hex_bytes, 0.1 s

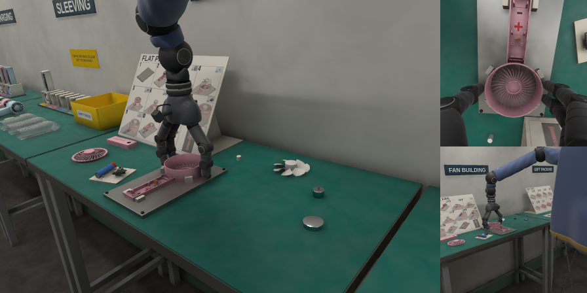R -111 342 779, -2 100 -1, -74 -1 67, 116, tips 0 -70 177, 15 68 178, -15 68 178. Base. Camera 376, -3 36 93, 100 7 0

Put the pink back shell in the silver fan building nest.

7EF7C676380080080063D8008008008007F08008007F2800800800800
